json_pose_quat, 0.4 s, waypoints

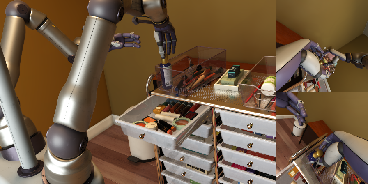R 595 -92 158, -1 0 -100, 90 44 -1, 32, tips 17 26 137, 25 74 138, 5 75 138, -14 76 134. L 533 44 212, -10 -99 0, -99 10 1, 71, tips 17 -8 137, 26 -95 138, 5 -96 138, -16 -97 134. Camera -350 -949 550, 61 68 -39, 70 -70 -14
{"right": {"position": [0.595, -0.092, 0.158], "rotation": [0.003, -0.528, -0.849, 0.003], "gripper": 0.032, "thumb": [0.017, 0.026, 0.137], "index": [0.025, 0.074, 0.138], "middle": [0.005, 0.075, 0.138], "ring": [-0.014, 0.076, 0.134]}, "left": {"position": [0.533, 0.044, 0.212], "rotation": [0.527, 0.476, -0.523, 0.472], "gripper": 0.071, "thumb": [0.017, -0.008, 0.137], "index": [0.026, -0.095, 0.138], "middle": [0.005, -0.096, 0.138], "ring": [-0.016, -0.097, 0.134]}}

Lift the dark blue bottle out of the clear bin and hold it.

{"right": {"position": [0.595, -0.092, 0.140], "rotation": [0.002, -0.528, -0.849, 0.002], "gripper": 0.018, "thumb": [0.017, 0.034, 0.137], "index": [0.024, 0.070, 0.138], "middle": [0.005, 0.065, 0.138], "ring": [-0.013, 0.066, 0.134]}, "left": {"gripper": 0.072, "thumb": [0.017, -0.007, 0.137], "index": [0.027, -0.094, 0.138], "middle": [0.005, -0.096, 0.139], "ring": [-0.016, -0.096, 0.134]}}
